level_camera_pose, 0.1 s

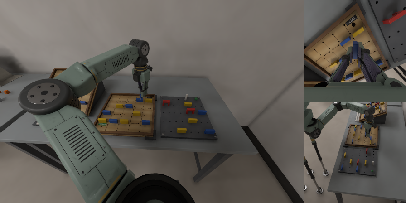R -56 381 504, 1 100 0, 79 0 -61, 11. Base. Camera 495, 0 67 74, 100 0 0
R486595376501600500579500439011 B500500500

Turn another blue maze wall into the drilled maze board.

R471595377500600501588500452000
